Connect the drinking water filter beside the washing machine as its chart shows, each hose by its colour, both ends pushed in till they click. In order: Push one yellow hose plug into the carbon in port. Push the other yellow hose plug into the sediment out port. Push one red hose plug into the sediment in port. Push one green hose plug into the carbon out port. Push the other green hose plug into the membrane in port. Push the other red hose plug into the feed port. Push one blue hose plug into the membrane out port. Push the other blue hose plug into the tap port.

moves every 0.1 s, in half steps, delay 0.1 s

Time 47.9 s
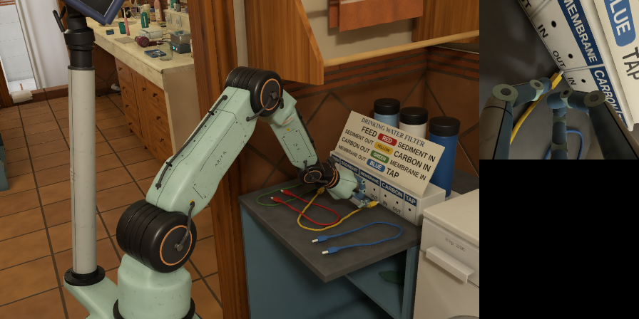C523 R583670575570560538567460438015t500481647i493497632m484510646e505564511

Ri517509511
Ri514508506m501499500
hold
hold
hold
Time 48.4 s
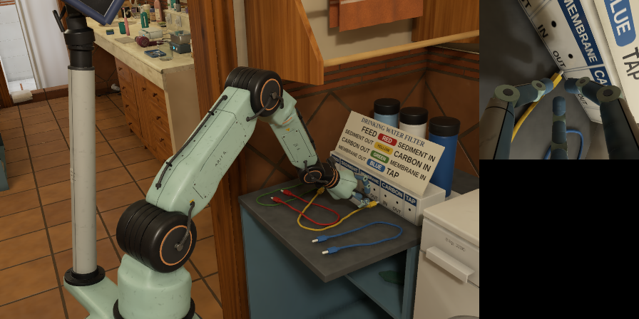C523 R583670575570560538567460438018t500483647i515509646m485509646e505564511

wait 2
R502508501
R506516500
R510524502
R514526503
R512524503
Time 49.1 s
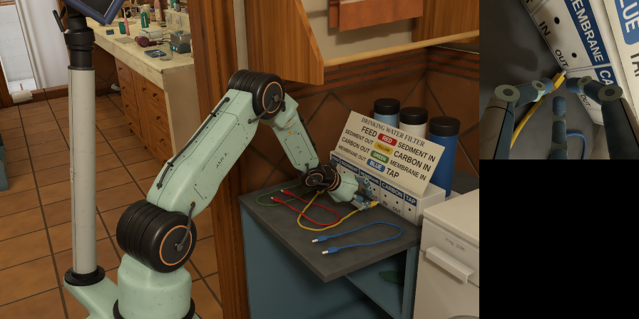C523 R585673576570560538567460438019t500483647i516509646m485509646e506567512

R506522500
R503514499
R503506499
Rt500498501
Rt500497501m498500500
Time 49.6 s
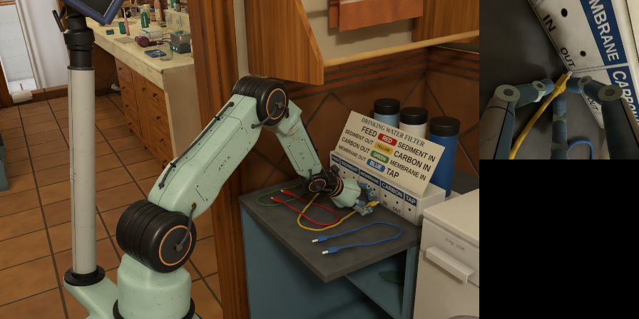C523 R586677576570560538567460438018t500484646i516509646m486509646e508570513

Rt500496502m498500501
Rt500495502m497500501
Rt500504502m506495501
R500506500t500508502m508494500
Rm508494500
Rm508494499
Rm510491496
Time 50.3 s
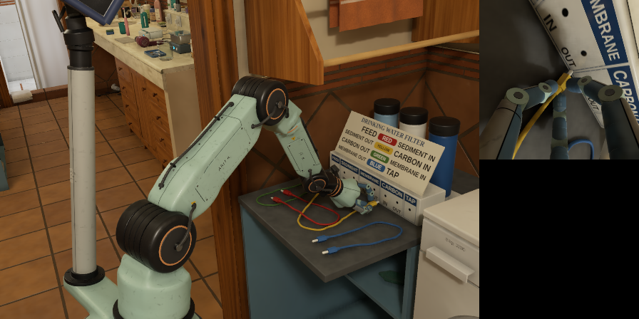C523 R586677576570560538567460438012t500489649i516509646m489507649e508570513

Rm512490493
Rm510490492
Rm507491494
Rm505492495
Rm504492495
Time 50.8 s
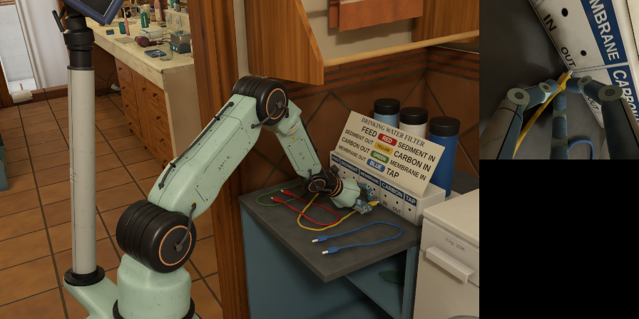C523 R586677576570560538567460438011t500489649i516509646m490506649e508570513

hold
hold
R497498497
R490490492
R484480487m503498498
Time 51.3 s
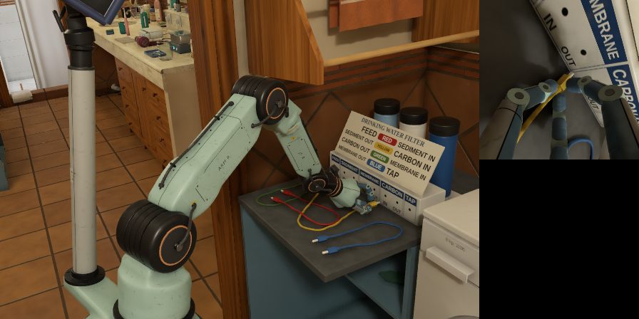C523 R585677576570560538567460438012t500488649i516509646m489506648e508570513

R479470481m505498498
R489464472m507497496
R504464467500502500500m508495495
R518482477m509493494
R523498490m509491494
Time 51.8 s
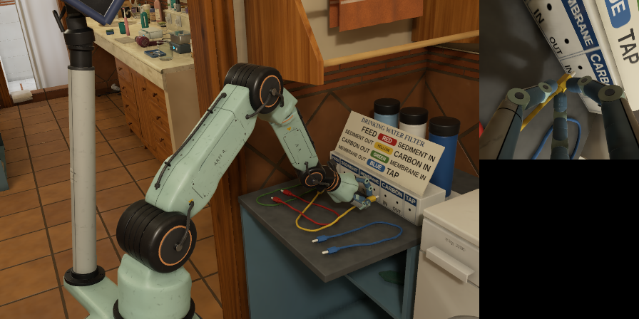C523 R583668569571560537567460437011t500489649i516509646m492507647e505561509

R518504498
hold
hold
hold
hold
